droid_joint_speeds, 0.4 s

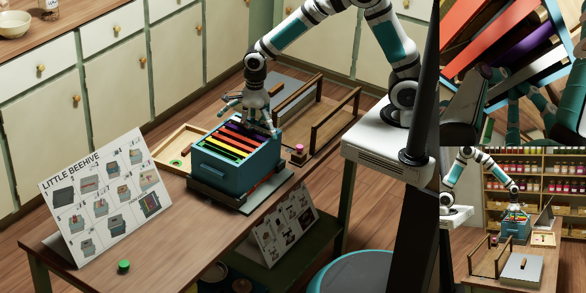R joints -25 22 114 2 43 115, 491 209 164, 0 2 -100, -1 -100 -2, 15, tips 0 -18 146, 111 -36 129, 8 12 144, -7 12 144, -112 -36 129. Torso joints 691. Base. Camera -604 1850 1488, 49 -65 -58, -80 -60 0

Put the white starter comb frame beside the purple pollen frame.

[0.00, 0.00, 0.00, 0.00, 0.00, 0.00, 0.87, 0.000, -0.008, 0.000, 0.000, 0.000, 0.000, 0.007, 0.007, 0.001, -0.006, 0.007, 0.000, 0.000, 0.000, 0.000, 0.000, 0.000, 0.000, 0.000]
